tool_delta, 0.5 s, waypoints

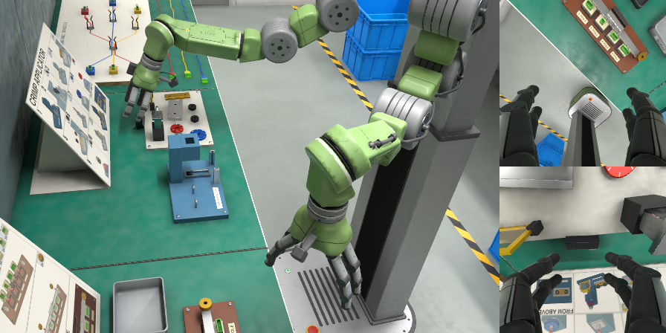R -282 820 1267, -38 93 -4, 13 1 -99, 67, tips 19 -42 147, 18 42 147, -18 42 147, -18 -42 147. L 155 683 568, 0 100 0, -82 0 57, 126, tips 18 74 147, 18 -74 147, -18 -74 147, -18 74 147. Base. Camera 1681, 4 62 78, 100 -7 0

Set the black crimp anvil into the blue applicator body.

R515501532499500497501t500500500i500500500m500501500r500500500 L500500500 B500500500
